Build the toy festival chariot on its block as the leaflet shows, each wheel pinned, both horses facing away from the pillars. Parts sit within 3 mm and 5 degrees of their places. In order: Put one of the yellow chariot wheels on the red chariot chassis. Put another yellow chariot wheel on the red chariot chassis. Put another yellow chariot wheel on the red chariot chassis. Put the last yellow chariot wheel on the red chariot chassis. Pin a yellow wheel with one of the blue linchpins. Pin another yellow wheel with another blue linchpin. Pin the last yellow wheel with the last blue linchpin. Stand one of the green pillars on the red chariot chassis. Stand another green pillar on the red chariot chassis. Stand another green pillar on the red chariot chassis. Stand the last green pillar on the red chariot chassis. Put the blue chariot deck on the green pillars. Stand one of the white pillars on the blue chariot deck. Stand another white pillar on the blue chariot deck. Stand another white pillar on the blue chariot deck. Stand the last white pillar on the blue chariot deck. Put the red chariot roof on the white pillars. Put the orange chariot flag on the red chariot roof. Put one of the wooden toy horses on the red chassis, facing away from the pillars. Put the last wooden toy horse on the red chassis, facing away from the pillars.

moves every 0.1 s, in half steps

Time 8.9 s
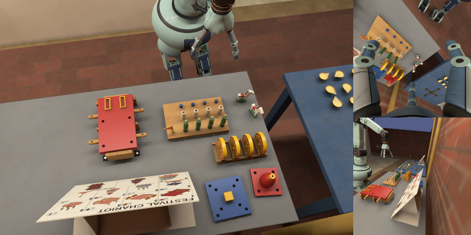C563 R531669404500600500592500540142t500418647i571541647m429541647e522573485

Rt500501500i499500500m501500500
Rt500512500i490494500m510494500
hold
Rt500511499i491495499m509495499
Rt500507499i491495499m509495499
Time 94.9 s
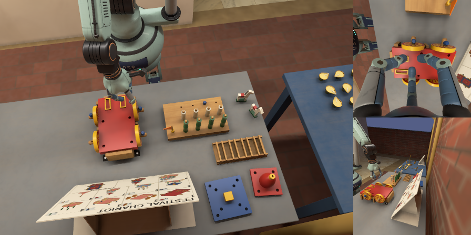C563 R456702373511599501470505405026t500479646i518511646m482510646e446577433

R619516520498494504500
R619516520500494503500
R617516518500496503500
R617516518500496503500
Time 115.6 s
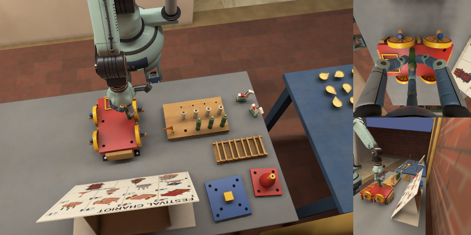C563 R452708364498600500464499407017t500484646i515508647m485508647e448581424

Rt500493500i506504500m494504500
Rt500496500i504502500m496502500
hold
hold
hold
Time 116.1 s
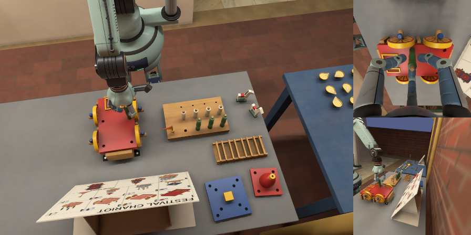C563 R452708364498600500464499407029t500477646i520511646m480511647e448581424

R500482500i500501500
R500460500
R501436502
R507424499500502500500
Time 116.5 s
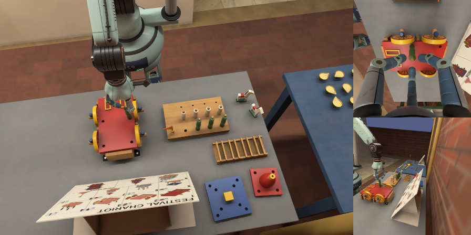C563 R452697364498600499464498407029t500477646i520512647m480511647e447579429

R530438497500506500500
R555462493500512500500
R581492490502518499500
R600516489502522499500
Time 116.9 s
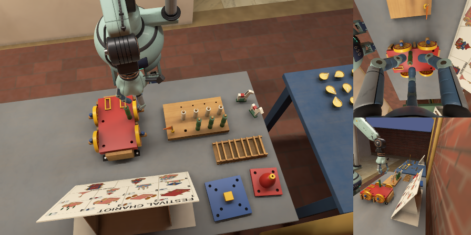C563 R466691362498600500454499411029t500477646i520512647m480511647e449578433

R610530488502524499500
R614532488500526497500
R614532488498526497500
R614532488499526498500
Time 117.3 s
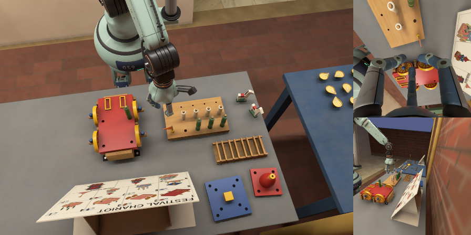C563 R491698360498600500438499422029t500477646i520512647m480511647e457582423

R614532488500526497500
R611534487499526496500
R600532489499522496500
R584530491500518497500
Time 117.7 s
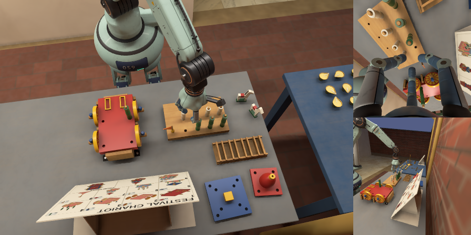C563 R514704357499600500425500434029t500477646i520512647m480511647e470590415

R554530494499512498500
R525530496499506498500
R506518498
R500506500
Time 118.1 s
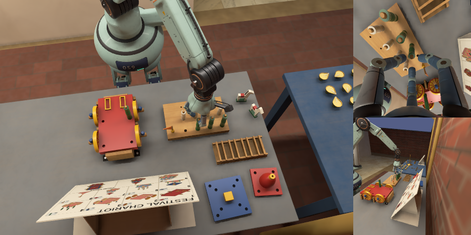C563 R519709356500600500422500437029t500477646i520512647m480511647e475595411

hold
hold
R500514500
R500528500
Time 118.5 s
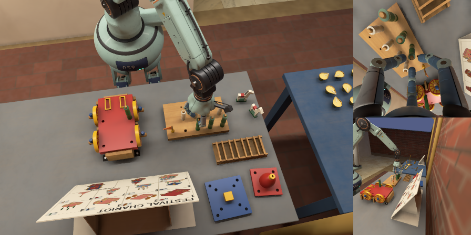C563 R519710357500600500422500437029t500477646i520512647m480511647e475595411

R500536500
R500538500
R500530500
R500522500
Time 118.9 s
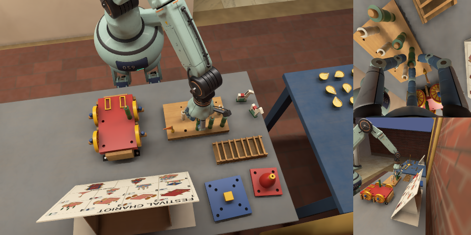C563 R519718357500600500422500437029t500477646i520512647m480511647e477598408

R500512500
hold
hold
Rt500504500i496497500m505498500
hold
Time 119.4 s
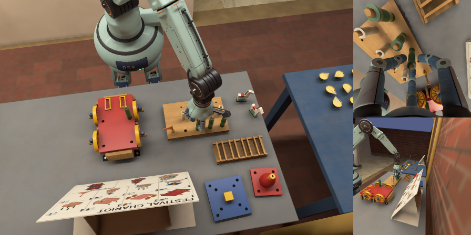C563 R519719357500600500422500437028t500478646i519511647m481511647e477599407

Rt500504500i496497500m505497500
Rt500504500i496497500m505497500
Rt500504500i496498500m505497500
Rt500504500i495498500m505497500
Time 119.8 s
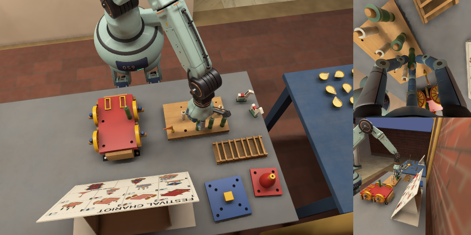C563 R519719357500600500422500437016t500483647i514508647m487508647e477599407

Rt500501500i498499499m502499499
Rt500507496i490494494m511494493
Rt500514492i481489488m519489487
Rt500519490i476487484m524486483
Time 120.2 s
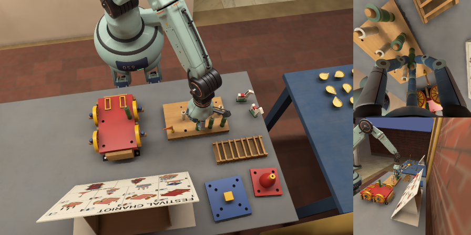C563 R519719357500600500422500437012t500485646i513507646m489507646e477599407

Rt500518490i477487484m522487484
hold
hold
R500480500
R498454501
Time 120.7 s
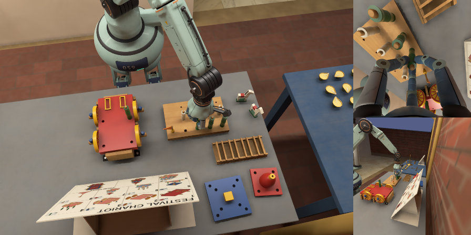C563 R519718356500600500422500437012t500485646i513507646m489507646e477598408

R496426501
R488410497
R457414487
R427430478
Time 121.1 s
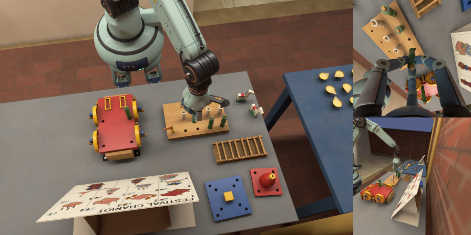C563 R515700355500600500422500437012t500485646i513507646m489507646e470590415

R404448471
R392460468
R386462467500500500500
R386462467
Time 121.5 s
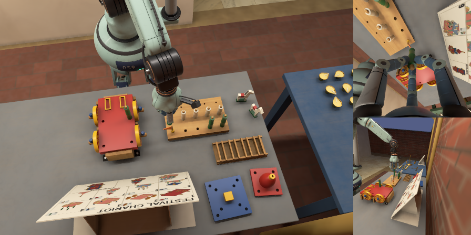C563 R489689348501600500422501437012t500485646i513507646m489507646e459585419

R386464467
R386466467
R393470466
R403482469
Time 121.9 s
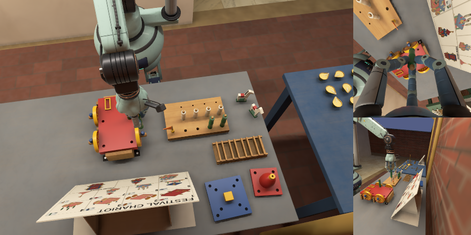C563 R464681341501600500422501437012t500485646i513507646m489507646e451583420

R424514477
R453552485
R480580493
R495590496m521487485
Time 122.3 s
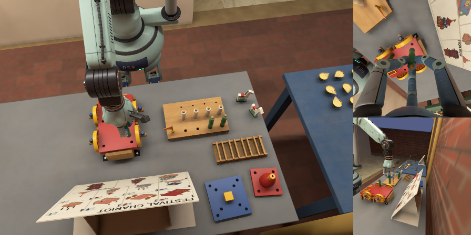C563 R456694338501600500422500437012t500485646i513507646m489507646e448586414

R500574500
R500548500
R498522501
R500506500
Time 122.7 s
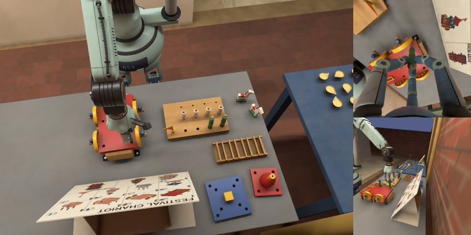C563 R455703338500600500422500437012t500485646i513507646m489507646e449590409

hold
hold
hold
R500504503499500498500
R500508503498500497500
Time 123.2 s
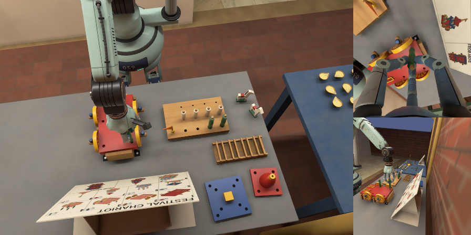C563 R455704338501600499422500437012t500485646i513507646m489507646e449589409

R500508500
R500508500
R500510500
R500510500
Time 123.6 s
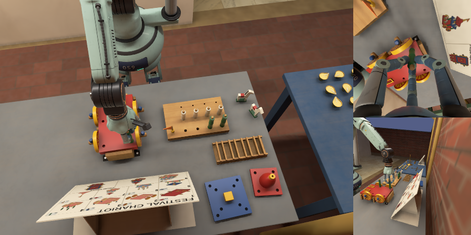C563 R455706338502600499422500437012t500485646i513507646m489507646e448590409

R500510500
R500510500
R500508500i478486484
R500508500
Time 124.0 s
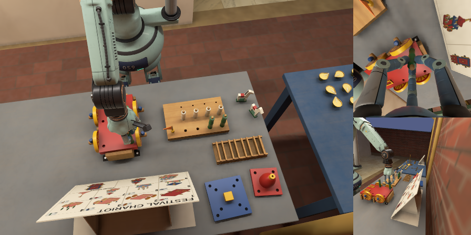C563 R455708338502600499422500437012t500485646i513507646m489507646e449591408

Rm520486486
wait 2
Rt500509496i488493494m511493494
Rt500501500i499500500m501500500
Rt500498500i502501500m498501500
Rt500496500i503502500m497502500
Rt500494500i505503500m493504500
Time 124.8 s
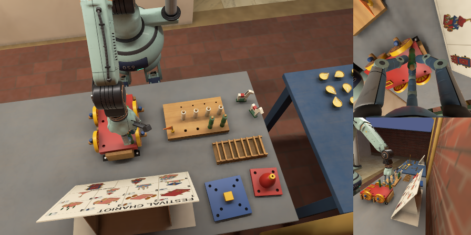C563 R455708338502600499422500437018t500482646i515509646m487508646e449591407

Rt500494500i505503500m493504500
Rt500497500
Ri501501500m498501500
hold
hold
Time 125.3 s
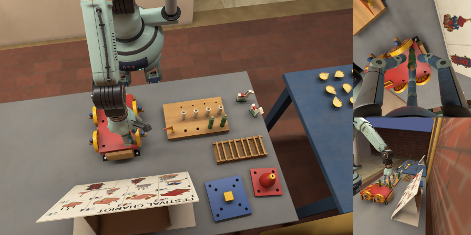C563 R455708338502600499422500437029t500477646i519511646m481511646e449591407

R500482500i501500500m499500500
R501460502
R504434502
R510422503
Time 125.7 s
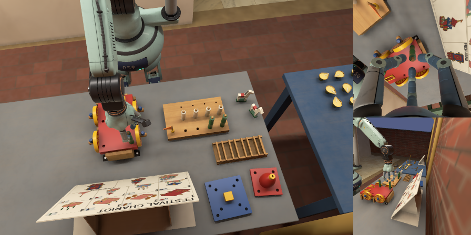C563 R456697338502600498422500437029t500477646i520511646m480511646e448588411

R529434508
R554458514
R581486520
R601508526501500502500
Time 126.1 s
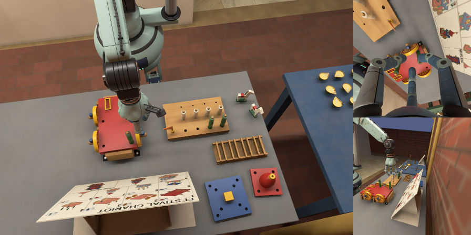C563 R470690342501600498422500437030t500478646i520511646m480512646e451585417

R609520530
R610522528
R610520528502500499500
R612520530
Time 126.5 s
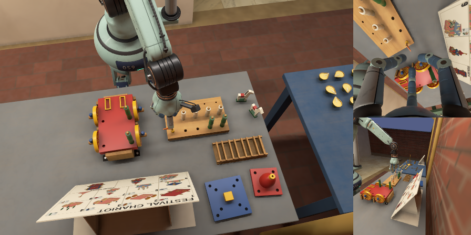C563 R495695349500600499422500437030t500478646i520511646m480512646e460586416

R612522530
R610520528
R609520530502500499500
R609524530
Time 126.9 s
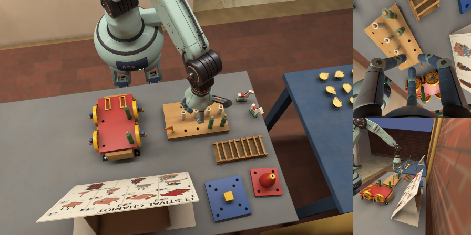C563 R519700355500600500422500437030t500478646i520511646m480512646e471591414

R588532523500500500500
R566538517
R537540509
R512536503
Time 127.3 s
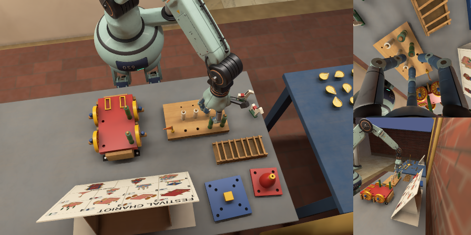C563 R532707358499600500422499437030t500478646i520511646m480512646e480597411

R501520502
hold
hold
hold
R499514498
